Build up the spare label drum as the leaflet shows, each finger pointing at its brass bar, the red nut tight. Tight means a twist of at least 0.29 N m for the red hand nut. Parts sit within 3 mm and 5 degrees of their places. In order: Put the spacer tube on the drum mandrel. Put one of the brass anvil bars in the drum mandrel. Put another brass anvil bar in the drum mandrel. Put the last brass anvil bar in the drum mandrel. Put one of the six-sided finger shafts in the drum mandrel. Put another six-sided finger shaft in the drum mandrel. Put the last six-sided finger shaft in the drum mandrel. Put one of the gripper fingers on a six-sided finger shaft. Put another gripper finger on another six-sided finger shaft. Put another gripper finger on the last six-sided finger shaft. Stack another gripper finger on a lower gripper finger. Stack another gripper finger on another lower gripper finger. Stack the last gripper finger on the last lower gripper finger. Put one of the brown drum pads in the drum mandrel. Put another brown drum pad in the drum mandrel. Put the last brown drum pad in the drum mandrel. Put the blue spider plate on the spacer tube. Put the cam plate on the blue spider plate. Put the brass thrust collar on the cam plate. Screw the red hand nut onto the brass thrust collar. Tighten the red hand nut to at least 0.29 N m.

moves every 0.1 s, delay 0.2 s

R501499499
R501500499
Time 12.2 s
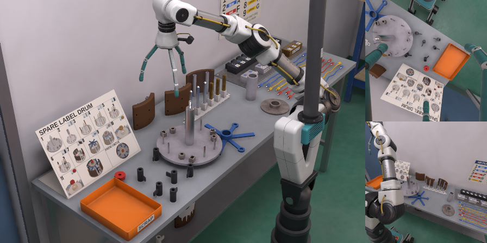C535 R490755668500600500436500423175t500404700i583548700m417548700e569725689

Re500498504
Re501494508
Re502490511
R502501499e502488512
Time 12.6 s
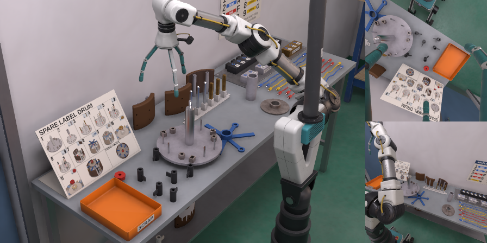C535 R490755668500600500436500423175t500404700i583548700m417548700e570724690

Re502485514
Re503483514
Re502482514
Re502481514
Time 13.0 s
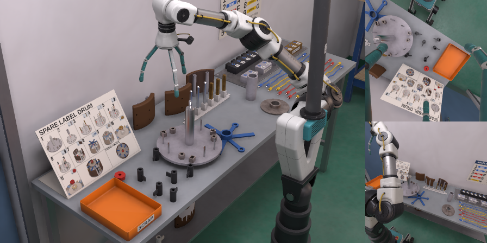C535 R490756668500600500436500423175t500404700i583548700m417548700e571718694

Re502481514
Re501481513
Re501481512
R501499499e501481511
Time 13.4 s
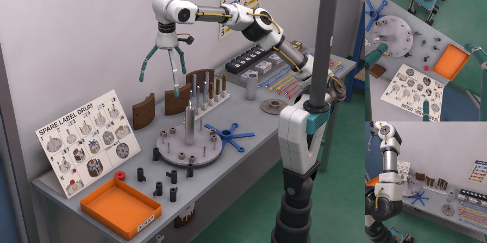C535 R490756668500600500436500423175t500404700i583548700m417548700e572711699

Re501481511
Re500482510
R501499499e500485508
Re499489506
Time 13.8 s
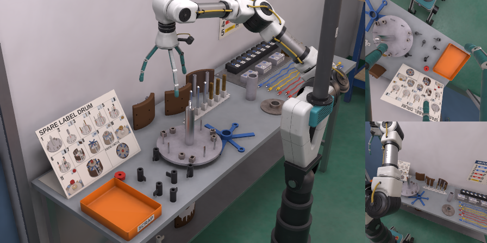C535 R490756668500600500436500423175t500404700i583548700m417548700e573706702

R500498499
Re499496502
hold
hold
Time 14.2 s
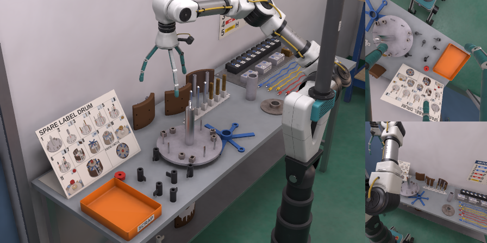C535 R490756668500600500436500423175t500404700i583548700m417548700e573701704

hold
hold
B502502500
B509510500
B519522500
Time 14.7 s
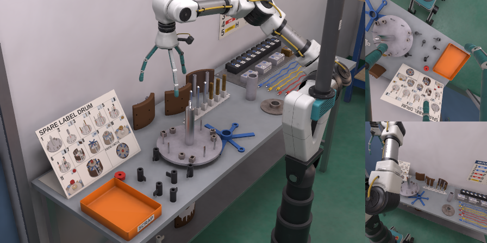C535 R490756668500600500436500423175t500404700i583548700m417548700e573701704

B527532500
B529535500
B525530500
R502498496 B516517500
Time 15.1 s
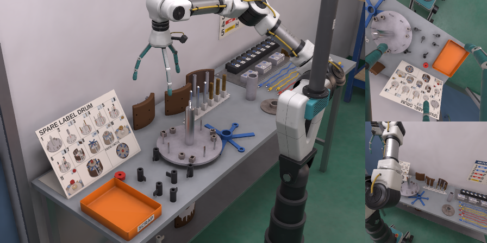C535 R478755668500600499436499423175t500404700i583548700m417548700e556701700

hold
hold
hold
hold
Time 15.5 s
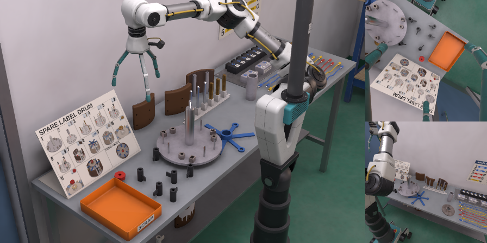C535 R466756662501600500436501423175t500404700i583548700m417548700e551700701

hold
hold
hold
hold
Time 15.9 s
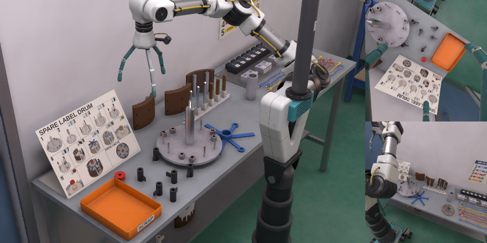C535 R470755667500600499436499423175t500404700i583548700m417548700e553700702

hold
hold
hold
hold
